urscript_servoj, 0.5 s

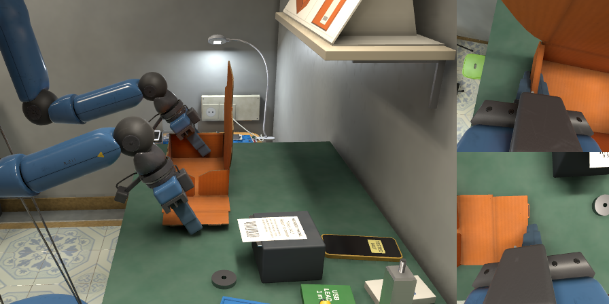R joints 1 3 108 0 -83 -11, 552 -230 21, 48 -2 -88, 14 -99 10, 0. L joints -9 4 105 -6 -74 9, 581 154 28, 59 0 -80, 0 -100 0, 14. Torso joints 651. Base. Camera 562 -1061 542, 7 92 -40, 100 -7 1
servoj([0.0253, 0.0565, 1.8853, -0.0056, -1.4402, -0.1932]) # right
rq_move(255) # right
servoj([-0.1645, 0.0758, 1.8331, -0.1036, -1.2840, 0.1643]) # left
rq_move(218) # left
set_torso([0.651])
set_base([0.000, 0.000, 0.0000])

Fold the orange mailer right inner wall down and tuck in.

servoj([0.3029, 0.0919, 1.7947, 0.6810, -1.5031, -0.0310]) # right
rq_move(250) # right
servoj([-0.1662, 0.0626, 1.8096, -0.1108, -1.2205, 0.1733]) # left
rq_move(228) # left
set_base([0.000, 0.000, -0.0003])
